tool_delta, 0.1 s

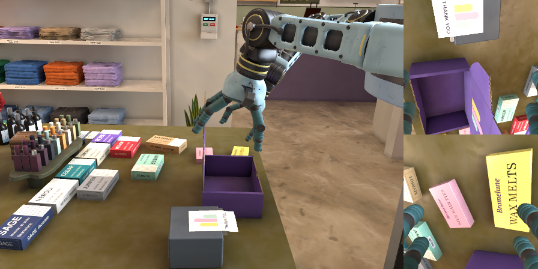R 126 405 1165, -49 87 -1, 82 45 -36, 88, tips 19 -52 131, 19 52 131, -19 52 131, -19 -52 131. L 59 255 706, -27 95 15, -96 -27 2, 112, tips 19 66 131, 19 -66 131, -19 -66 131, -19 66 131. Base. Camera 512, 1 35 94, 100 -2 0

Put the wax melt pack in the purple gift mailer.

R502523527458516486501t500500500i500500500m500500500r500500500 L495501502530497493500i500500500m500500500 B500500500
